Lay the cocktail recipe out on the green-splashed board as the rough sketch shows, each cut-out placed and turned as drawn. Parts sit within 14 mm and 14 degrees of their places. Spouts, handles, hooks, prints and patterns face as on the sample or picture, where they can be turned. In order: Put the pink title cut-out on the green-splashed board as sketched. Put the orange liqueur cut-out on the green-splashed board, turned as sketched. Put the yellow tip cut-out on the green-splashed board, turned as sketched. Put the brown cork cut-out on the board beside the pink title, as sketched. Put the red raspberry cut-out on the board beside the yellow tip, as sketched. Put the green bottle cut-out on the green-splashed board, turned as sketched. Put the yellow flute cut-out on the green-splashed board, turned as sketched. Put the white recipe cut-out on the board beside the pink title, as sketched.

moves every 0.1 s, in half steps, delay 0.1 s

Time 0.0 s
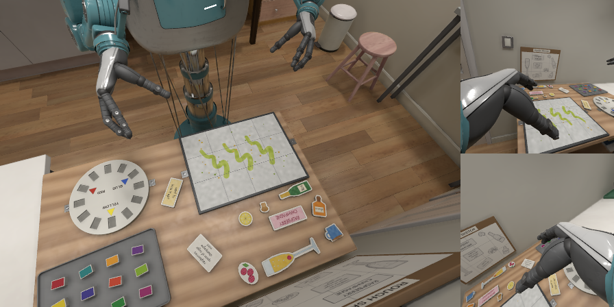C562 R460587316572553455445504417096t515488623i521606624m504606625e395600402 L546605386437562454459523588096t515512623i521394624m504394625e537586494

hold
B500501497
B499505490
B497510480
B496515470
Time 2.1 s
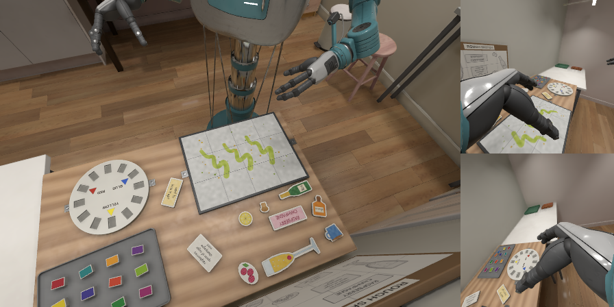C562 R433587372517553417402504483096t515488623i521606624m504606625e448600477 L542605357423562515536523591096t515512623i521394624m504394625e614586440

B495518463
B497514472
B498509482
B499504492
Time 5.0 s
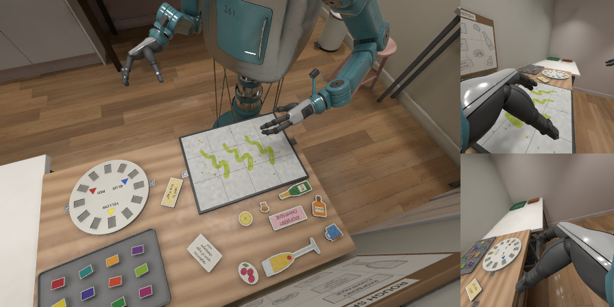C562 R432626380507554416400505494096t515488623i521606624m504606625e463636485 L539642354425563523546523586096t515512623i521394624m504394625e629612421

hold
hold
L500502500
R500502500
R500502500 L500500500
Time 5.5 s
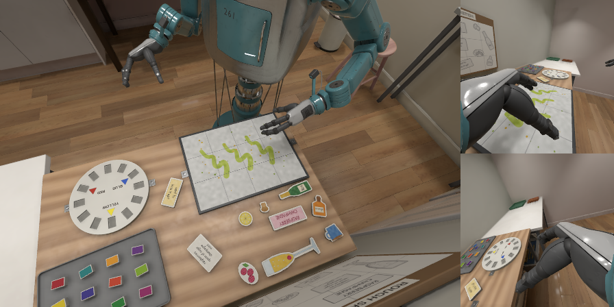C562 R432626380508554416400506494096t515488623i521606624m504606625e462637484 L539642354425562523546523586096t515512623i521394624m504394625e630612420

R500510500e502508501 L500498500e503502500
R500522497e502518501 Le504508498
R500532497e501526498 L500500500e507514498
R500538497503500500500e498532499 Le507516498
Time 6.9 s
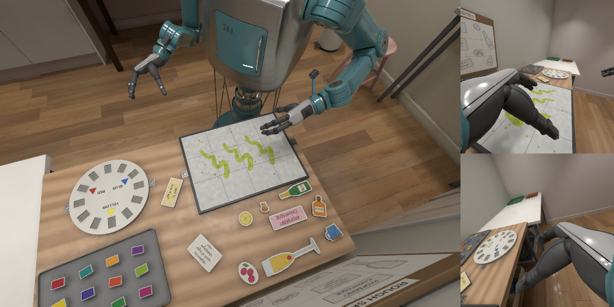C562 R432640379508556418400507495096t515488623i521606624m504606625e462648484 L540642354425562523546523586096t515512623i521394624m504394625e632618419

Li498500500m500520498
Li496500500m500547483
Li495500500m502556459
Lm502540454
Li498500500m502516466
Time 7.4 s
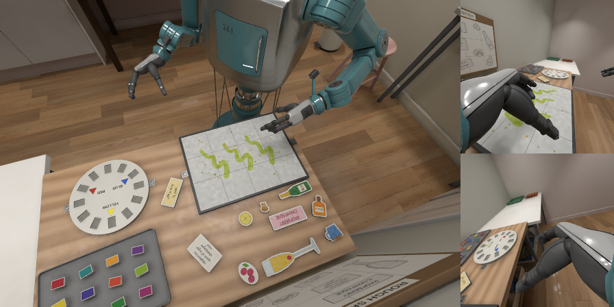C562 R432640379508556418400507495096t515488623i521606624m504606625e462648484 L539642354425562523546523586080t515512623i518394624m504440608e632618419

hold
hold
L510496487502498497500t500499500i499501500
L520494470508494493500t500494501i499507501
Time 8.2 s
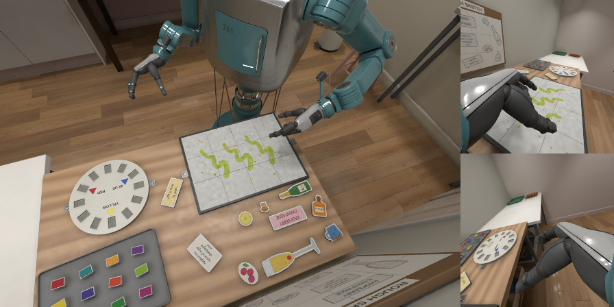C562 R432640379508556418400507495096t515488623i521606624m504606625e462648484 L546640345428566523541513590054t515501624i515407625m506456574e635616412

L530488425513482483500t500495493i500505492
L523490422513482483500t500498495i500503494
L514494420511480483500t500498499i500501500
L507500419508478483500t500492498i501506500m500500498
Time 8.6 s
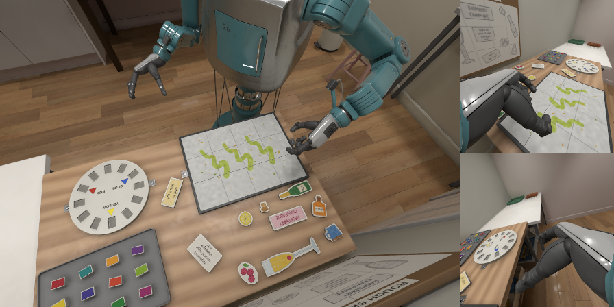C562 R432640379508556418400507495096t515488623i521606624m504606625e462648484 L553638329434572523531498595039t516491616i515418614m506456574e638612397

L503508421507476485500t500498499i500501500m500501500
L500516422504476485500t500495499i500505498m500500498
L499522423501474486500t500492499i500508497m500500497
L500528424500474487500t500490498i501509497m500500497
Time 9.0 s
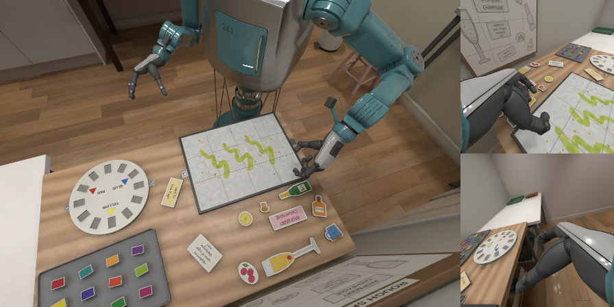C562 R432640379508556418400507495096t515488623i521606624m504606625e462648484 L554640311439578516514490599032t515486615i516421614m506457574e637609380

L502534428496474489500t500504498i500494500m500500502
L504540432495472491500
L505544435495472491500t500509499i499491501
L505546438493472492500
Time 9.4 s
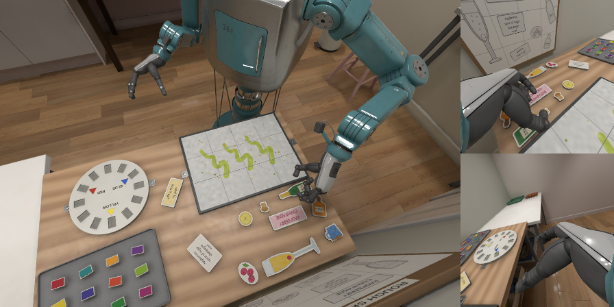C562 R432640379508556418400507495096t515488623i521606624m504606625e462648484 L555647295444583504493491599030t516484613i516421613m506456573e633608369

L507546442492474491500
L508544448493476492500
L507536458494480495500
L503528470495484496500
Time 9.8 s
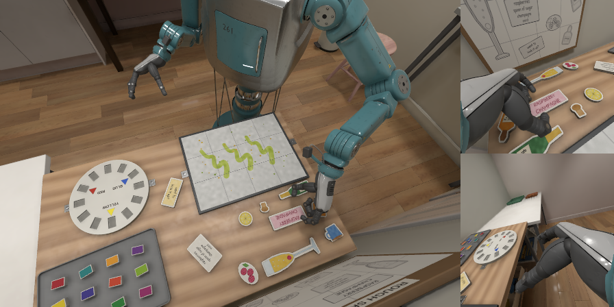C562 R432640379508556418400507495096t515488623i521606624m504606625e462648484 L556657282450586490474497597036t516488612i515418613m506456574e625617364

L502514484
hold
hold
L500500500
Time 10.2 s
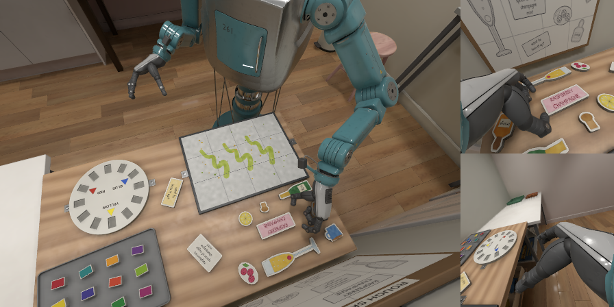C562 R432640379508556418400507495096t515488623i521606624m504606625e462648484 L557660277452587485467499595036t516488612i515418613m506456574e621621364

L496500499
L474496488500498500500
L450492476500496500500
L438496472500496500500
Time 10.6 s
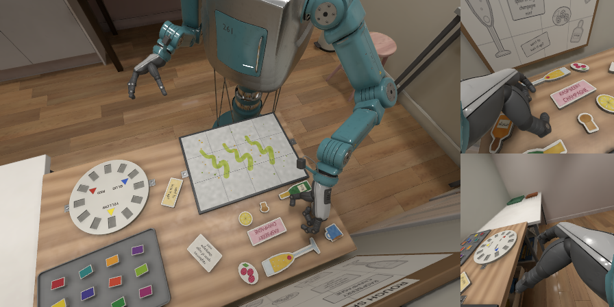C562 R432640379508556418400507495096t515488623i521606624m504606625e462648484 L555660276453587484467499594036t516488612i515418613m506456574e619622362

L440504473500496500500
L461504485
hold
hold
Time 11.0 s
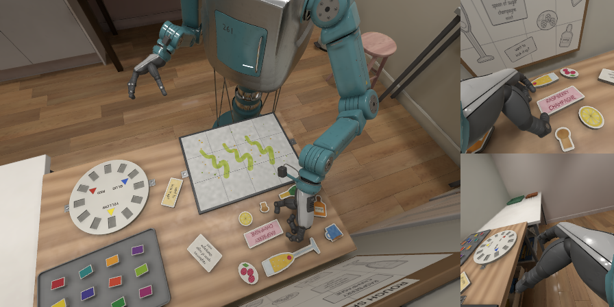C562 R431640379508556418400507495096t515488623i521606624m504606625e462648484 L543660271453587483465499593036t516488612i515418613m506456574e607627356

hold
L485500493500498500500
L468502483
L453510476498498499500
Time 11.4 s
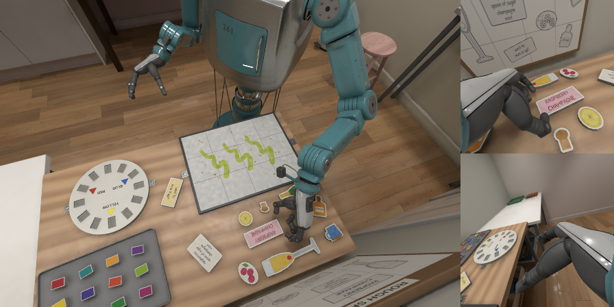C562 R432640379508556418400507495096t515488623i521606624m504606625e462648484 L542660271453587483464499593036t516488612i515418613m506456574e606628356

L447520474498496499500
L453526479
L467528484499498502500
L485530491
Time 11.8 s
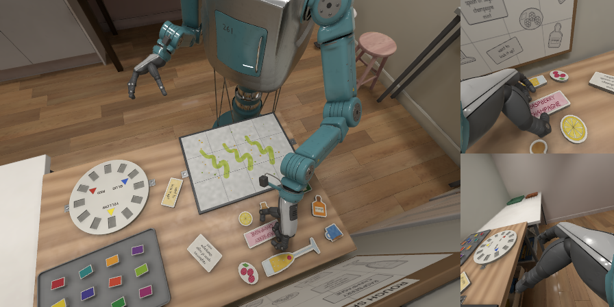C562 R432640379508556418400507495096t515488623i521606624m504606625e462648484 L532664266454587482462500593036t516488612i515418613m506456574e594630352

L494532498
L500526500
L500518500
L502510501
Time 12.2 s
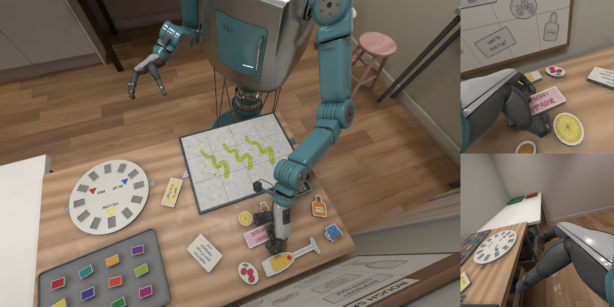C562 R432640379508556418400507495096t515488623i521606624m504606625e462648484 L530670265453586481462500592036t516488612i515418613m506456574e590632353

Le502498497
Lt499500500
hold
Lt499497496i500503496
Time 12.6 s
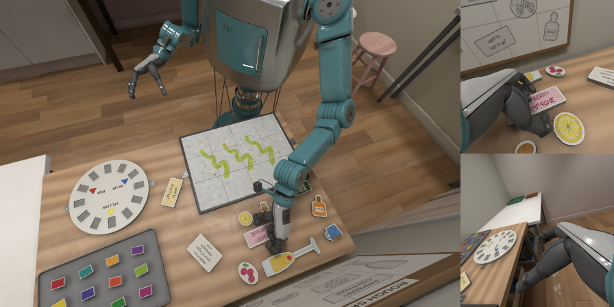C562 R432640379508556418400507495096t515488623i521606624m504606625e462648484 L530670264453586480462500592036t516488612i516418612m506456574e591632353

R501500498 L500508500t500495495i501505495
L500506500t500495496
L500502500t500495498i500504499
L497504500t500495499i500505500
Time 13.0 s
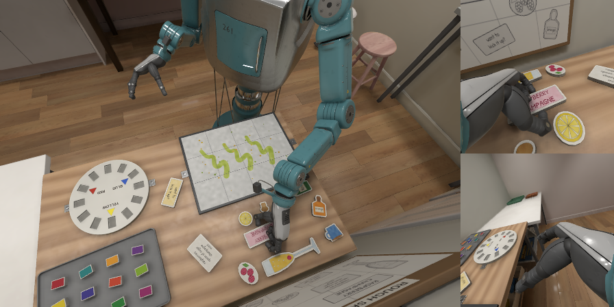C562 R432640379508556418400507495096t515488623i521606624m504606625e462648484 L530671264453586481462500592029t516484607i516423608m506456574e591632353

L498506499t500499500i500505500
Li500501500
L500506500t500497499i500502499
Lt500495499i500504499m500500497
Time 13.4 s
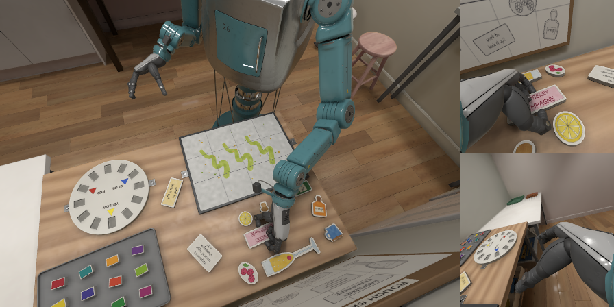C562 R432640379508556418400507495096t515488623i521606624m504606625e462648484 L530671264454586480462500592026t516483607i516426608m506456574e590632353

L499498502t501493498i501506498
L500488500m500500497
L498476499i501506498m500500497
L500470500t500494499m500500497
L500480500m500500497
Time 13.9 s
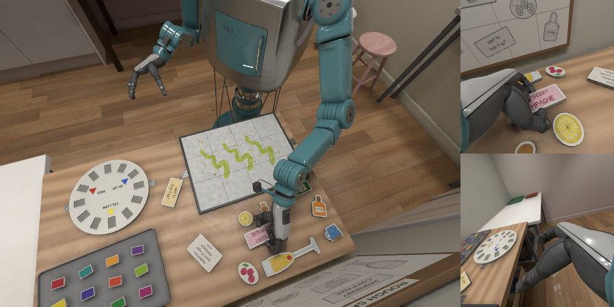C562 R432640379508556418400507495096t515488623i521606624m504606625e462648484 L530669264453586481462500592025t517481606i516426608m506456570e591632352

Lm500500497
hold
L500498500m500500497
L500496503t500496499i501505499m500500497
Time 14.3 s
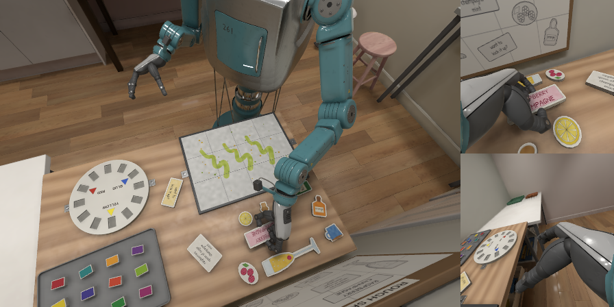C562 R432640379508556418400507495096t515488623i521606624m504606625e462648484 L530666264453586481462500592025t516481607i516426608m506456566e591631352

L501484521t500498499i501503499m500499498
L501472544500502500500t500497499i501504499
L502468570
L501472587501504498500t500496499i500506498e542504530
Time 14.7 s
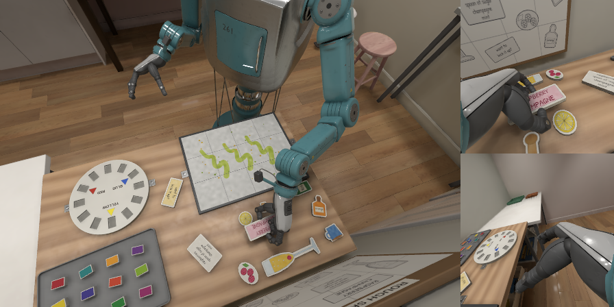C562 R432640379508556418400507495096t515488623i521606624m504606625e462648484 L530662271453586481462500593025t516481607i517426608m506455564e594631354

L501480597t500495499e546506536
L501490600502504501500i501507498m500500499e541508542
L501502600502504501500e537512547
L500510594500504500500e532510547
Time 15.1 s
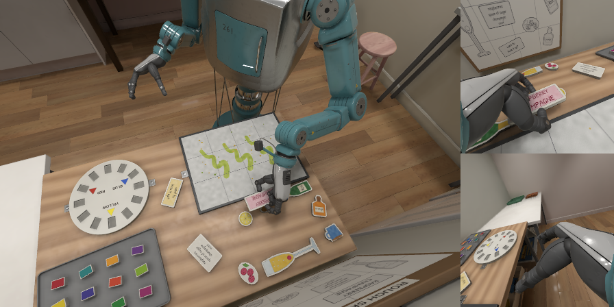C562 R432640379508556418400507495096t515488623i521606624m504606625e462648484 L530658292453586482465500594025t516481607i516426608m506455564e603633362

L500520581501504498500t500494498
L500524566
L500528546502502501500t500495499i500505499
L501530528i501506499
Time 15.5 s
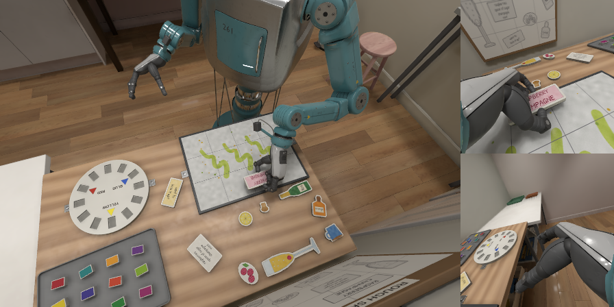C562 R432640379508556418400507495096t515488623i521606624m504606625e462648484 L530662308453587483466500594025t516481607i517426608m506455563e609635371

L500528513500502500500t500494499i501506498
L499524504t500495499
L500518500t500497499i500504499
L500510500t500498499i500503499m500500501
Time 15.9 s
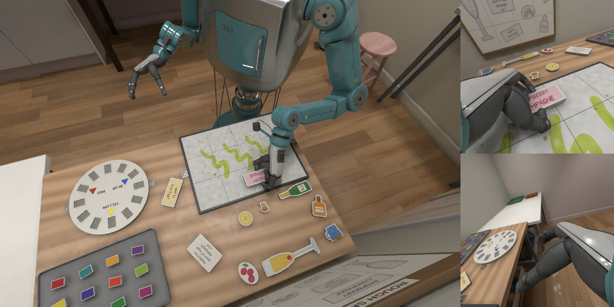C562 R432640379508556418400507495096t515488623i521606624m504606625e462648484 L530668311452586484468500595025t516481607i517426608m506455563e610637376

L500504500t500497499m500501502
Li500504499
Lt500496499i501505499m500500501
Li501506499m500499499
Li500505499
L500502500t500499500i500501500m500501500
L500500500t500501500i500499500m500501501
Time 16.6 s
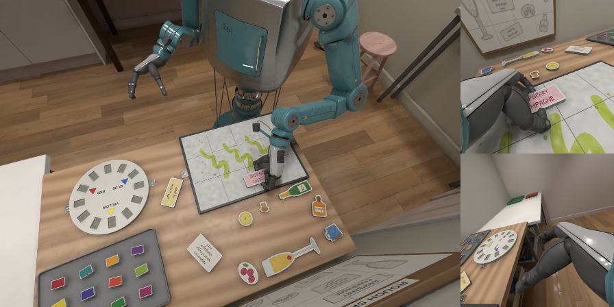C562 R432640379508556418400507495096t515488623i521606624m504606625e462648484 L530668311453586484468500595025t516481607i516426608m506455564e610637376

L500498500i500498500
L500496500t499502500i500498500
L500494500t499503501i500498500
L498490499t498506506i499494505m500500501
L498480499t500504504i499495505m500501505
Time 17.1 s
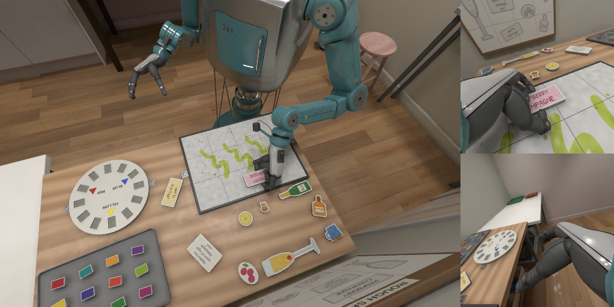C562 R432640379508556418400507495096t515488623i521606624m504606625e462648484 L530668311452587484468500595028t516483607i516423608m506456565e610637376

L501470498500498500500t500503503m500500506
L514464495500490500500m500500506e501494488
L525462491500480500500t500501501i500500501m500500505
L537472485500472500500t500501501
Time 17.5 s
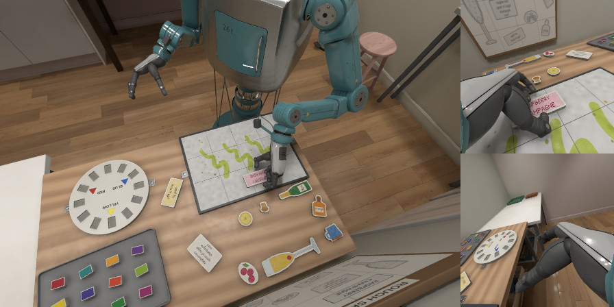C562 R432640379508556418400507495096t515488623i521606624m504606625e462648484 L531662310453586482465500594035t515488611i515418613m506457570e610636374

L546486480500466500500m500500502
L553496478500464500500
L556498477500464500500e496504505
L556500477500464500500e496502502
